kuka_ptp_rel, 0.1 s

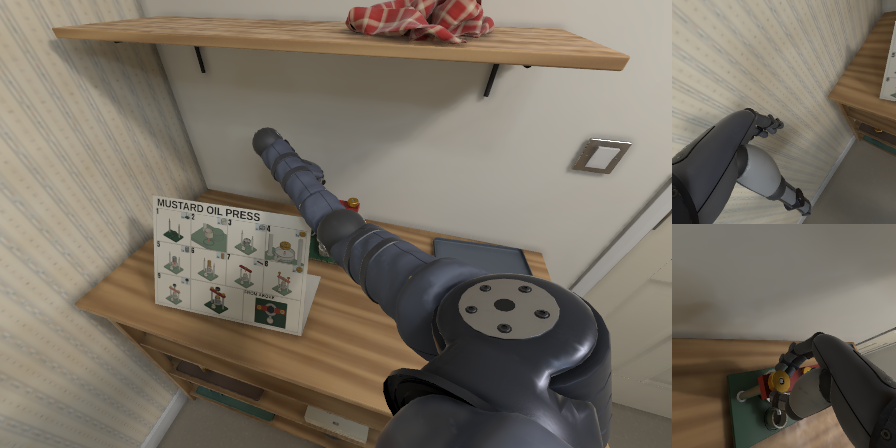R joints 62 21 -7 43 -22 -102 82, 642 -514 189, 0 -1 -100, -21 -98 1, 24, tips 14 26 124, 24 66 125, 6 65 125, -10 43 56, -22 42 51. L joints 88 51 -55 105 68 -98 45, 556 254 428, 0 0 -100, -100 0 0, 96, tips 15 12 123, 21 -106 124, 4 -106 125, -13 -107 122, -28 -104 102. Torso joints 800. Base. Head -47 41. Camera 107 -61 669, 51 -55 -66, -73 -68 0

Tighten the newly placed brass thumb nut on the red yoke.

R: PTP_REL {A1 -1.07, A2 0.39, A3 -0.04, A4 2.05, A5 0.68, A6 0.27, A7 -1.98}
R: GRIP(27.1)
R: SET_thumb({thumb_x -0.1, thumb_y -1.3, thumb_z 0.1})
R: SET_index({index_x 0.2, index_y 1.1, index_z 0.1})
R: SET_middle({middle_x 0.0, middle_y 1.2, middle_z 0.2})
